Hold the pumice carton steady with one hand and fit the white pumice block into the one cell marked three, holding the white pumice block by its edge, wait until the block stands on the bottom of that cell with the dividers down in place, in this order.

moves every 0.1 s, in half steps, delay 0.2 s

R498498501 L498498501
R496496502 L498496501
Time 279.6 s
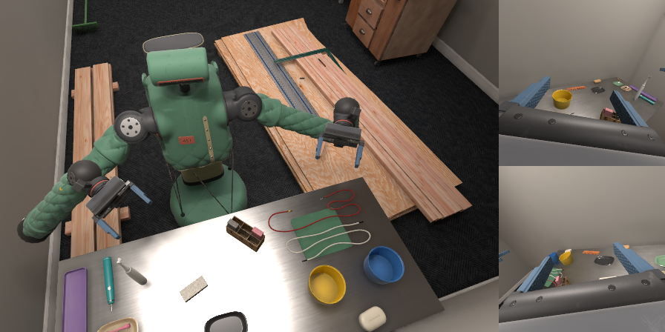C556 R423686330578507437437520425110e293771360 L569684377470507405405505531110e621784490

R496490502e502498499 L497490504e499494498
R497484504e504492500 L497482504e499486498
R499478503e503484501 L497476504e500480500
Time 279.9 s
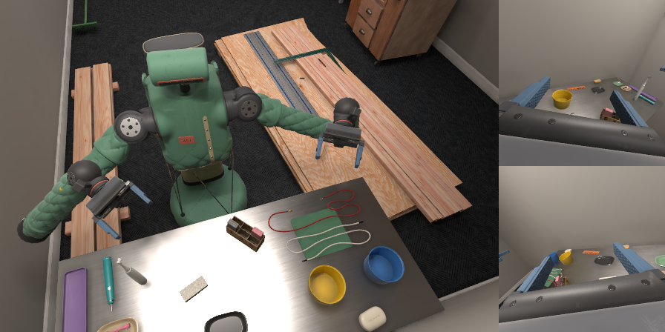C556 R423686330578507437437520425110e292770360 L569684377470507405405505531110e621783490

R498472501e502478499 L498472501e500474500
R498464501e502470499 L498464501e502466499
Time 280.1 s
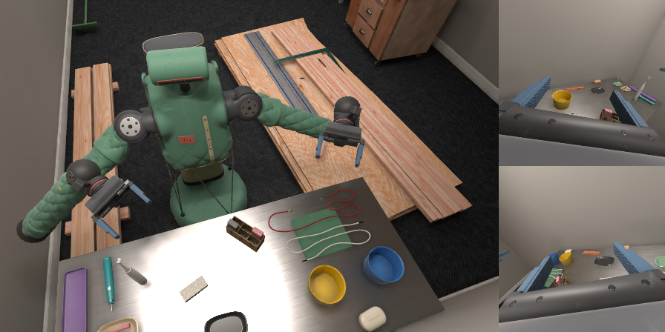C556 R423684330578507437437520425110e293768360 L569682377470507405405505531110e621781490

R496458502e504466498 L498458501e501460497
R496452502e504460498 L497452504e502454499
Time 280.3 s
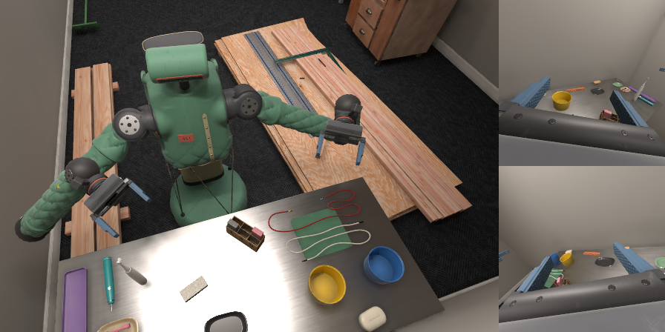C556 R423680330578507437437520425110e293765360 L569678377470507405405505531110e621777490

R497448504e504456495 L497448504e504448498
R499448503e504456495 L497446504e504448498
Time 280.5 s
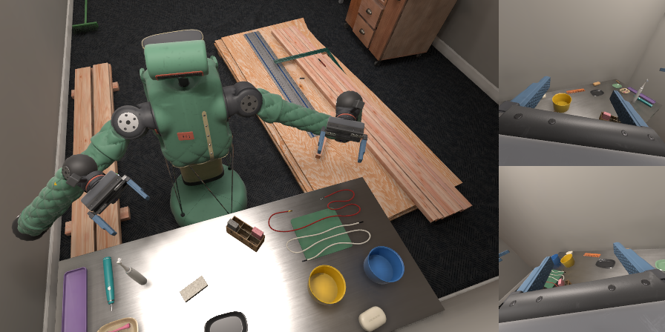C556 R423676330578507437437520425110e293760360 L569674377470507405405505531110e621772490

R498448501e504456495 L498446501e504448498
R498454501e504460498 L498454501e501456497
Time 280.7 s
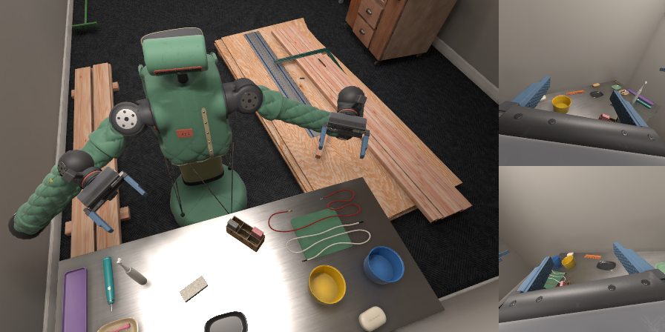C556 R423671330578507437437520425110e293755359 L569669378470507405405505531110e622767490

R496454502e504462498 L498454501e501456497
R497456504e504464498 L497456504e500458500
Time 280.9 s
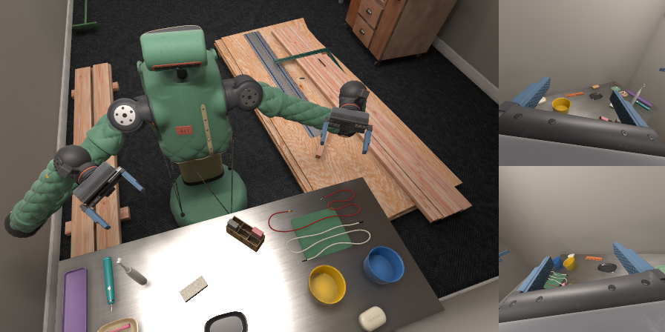C556 R423666330578507437437520425110e293750359 L569664377470507405405505531110e622762490

R496454502e504462498 L497452504e500456500
R496456502e502462499 L496454502e499458498
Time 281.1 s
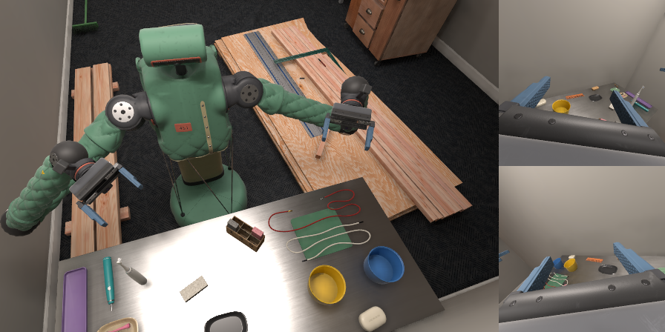C556 R423661330578507437437520425110e293745359 L569659377470507405405505531110e622757490

R498458501e503464501 L496456502e499460498
R499454503e504460498 L496454502e499456498
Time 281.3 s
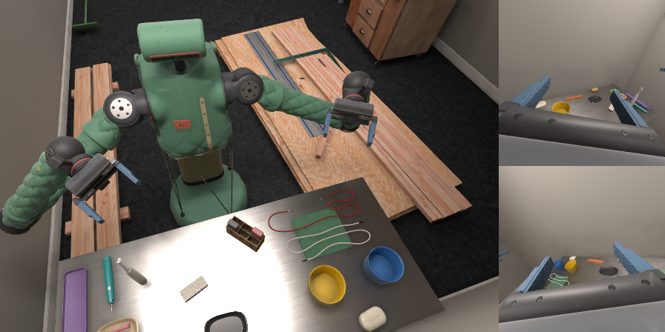C556 R423655330578507437437520425110e293741359 L569653377470507405405505531110e622753490

R497452504e504460498 L499454503e500456500
R496454502e502460499 L499454503e500456500
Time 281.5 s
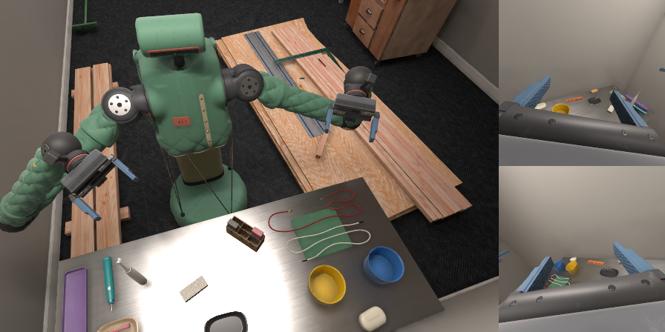C556 R423651330578507437437520425110e293736359 L569649377470507405405505531110e622748490

R496458502e503464501 L497456504e499460498
R496454502e504462498 L496454502e501456497
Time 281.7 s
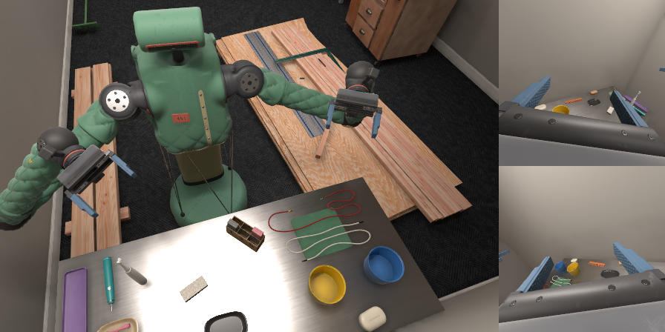C556 R423647330578507437437520425110e293732359 L569645377470507405405505531110e622744490

R496452502e505460497 L496452502e501454497
R499456503e504462498 L496456502e499458498
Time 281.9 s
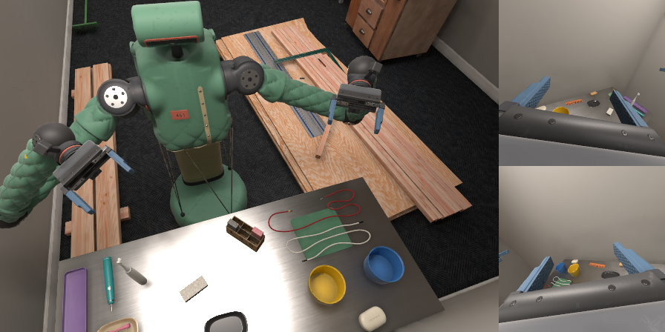C556 R423643330578507437437520425110e293727359 L569641378470507405405505531110e622739490

R499454503e504460498 L497452504e502454499
R497452504e504460498 L499452503e502454499
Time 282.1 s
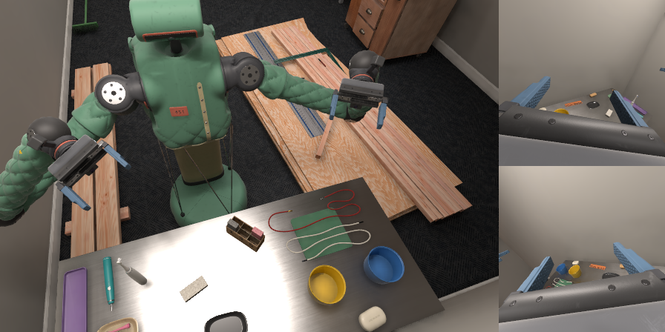C556 R423638330578507437437520425110e293723359 L569636377470507405405505531110e622735490

R496456502e504464500 L499456503e501458497
R496456502e504464500 L496456502e499458498
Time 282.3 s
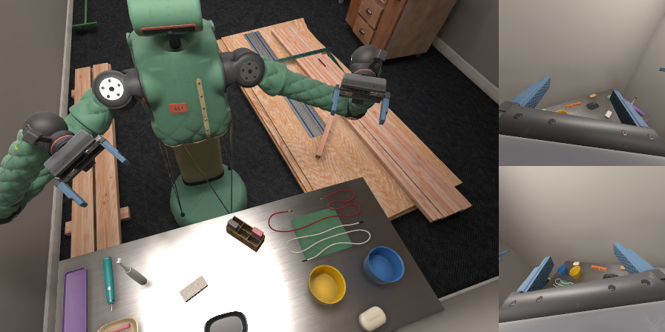C556 R423634330578507437437520425110e293718359 L569631378470507405405505531110e622730490

R496454502e504462500 L496452502e501454497
R497452504e504460498 L496450502e502452499
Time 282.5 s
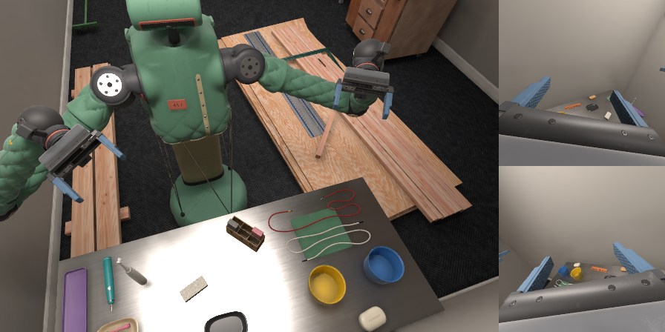C556 R423628330578507437437520425110e293713359 L569626377470507405405505531110e622726490

R497454504e504460498 L497452504e499456498
R496454502e504460498 L497454504e499456498
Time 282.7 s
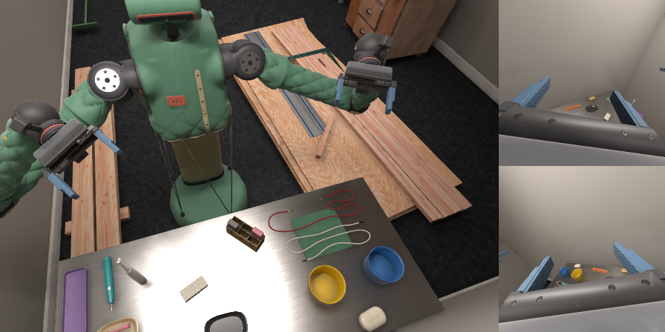C556 R423624330578507437437520425110e293709359 L569622377470507405405505531110e622721490

R496452502e504460498 L499452503e502454499
R496456502e504464498 L498456501e500458500
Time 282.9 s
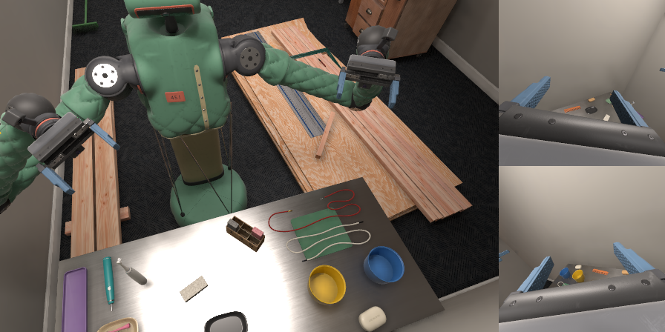C556 R423620330578507437437520425110e293704359 L569618377470507405405505531110e622716490

R498454501e505462497 L496454502e501456497
R498452501e504460498 L496452502e501454497
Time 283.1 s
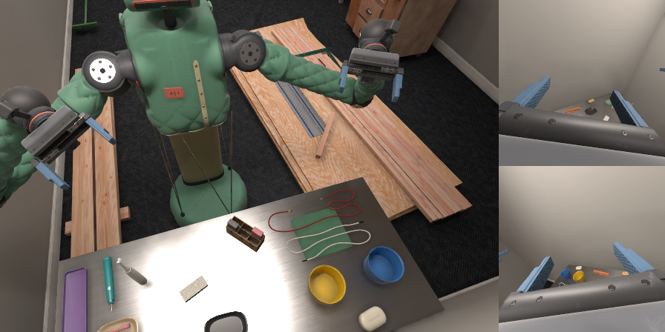C556 R423615330578507437437520425110e293700359 L569613377470507405405505531110e622712490

R497452504e504460498 L497452504e501454497
R497456504e504464500 L497456504e499458498
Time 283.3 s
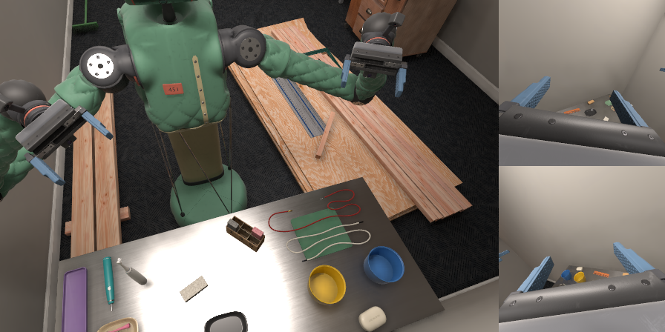C556 R423609330578507437437520425110e293695359 L569607377470507405405505531110e622707490

R497454504e504462498 L497454504e502454499
R496454502e504462498 L496452502e502454499
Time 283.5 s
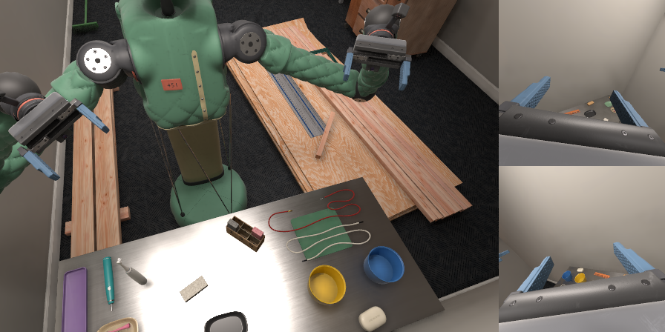C556 R423606330578507437437520425110e293690359 L569604377470507405405505531110e622702490

R496454502e504462498 L496452502e501454497
R496454502e504462500 L497454504e501456497
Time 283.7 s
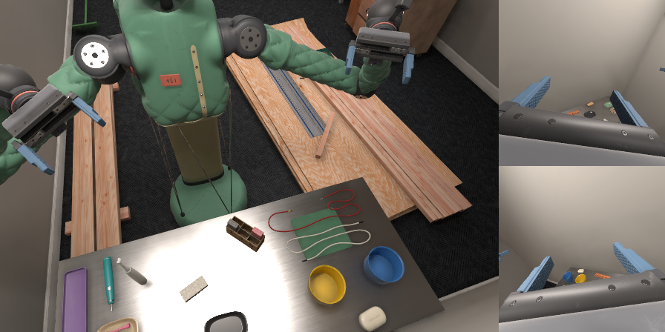C556 R423600330578507437437520425110e293685359 L569598377470507405405505531110e622698490

R497454504e504462498 L497454504e501456497
R497456504e504464500 L497456504e499458498
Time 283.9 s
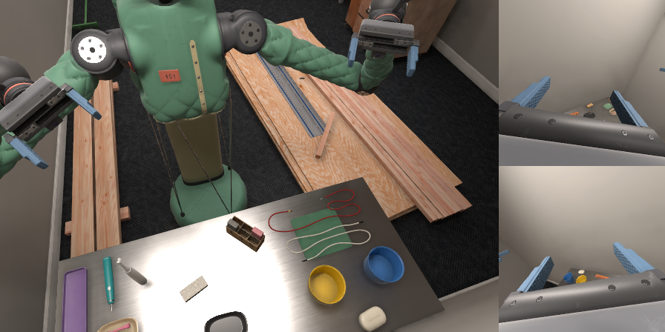C556 R423595330578507437437520425110e293681359 L569593377470507405405505531110e622693490

R496462502e502468504 L496460502e496462497
R496470502e501476506 L496470502e495472498
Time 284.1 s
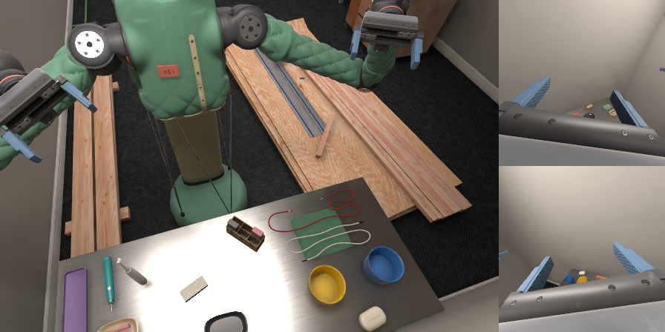C556 R423591330578507437437520425110e293676359 L569589377470507405405505531110e622689490

R496476502e504482503 L496474502e497478499
R496482502e505490497 L499482503
